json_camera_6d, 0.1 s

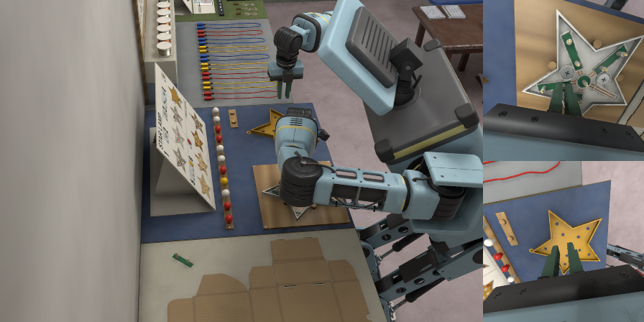R 143 -227 1903, -2 74 67, 98 -10 14, 16. L 169 45 1723, 2 78 62, 8 62 -78, 6. Base. Camera 1222, 1 -74 -67
{"right": {"position": [0.143, -0.227, 1.903], "rotation": [-0.171, -0.660, 0.731, 0.985, -0.097, 0.143], "gripper": 0.016}, "left": {"position": [0.169, 0.045, 1.723], "rotation": [0.997, -0.066, 0.048, 0.078, 0.617, -0.783], "gripper": 0.006}, "base": [0.000, 0.000, 0.000]}

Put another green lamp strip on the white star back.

{"right": {"position": [0.143, -0.227, 1.903], "rotation": [-0.171, -0.660, 0.731, 0.985, -0.097, 0.143], "gripper": 0.016}, "left": {"position": [0.170, 0.048, 1.724], "rotation": [0.997, -0.051, 0.059, 0.078, 0.656, -0.751], "gripper": 0.000}, "base": [0.000, 0.000, 0.000]}
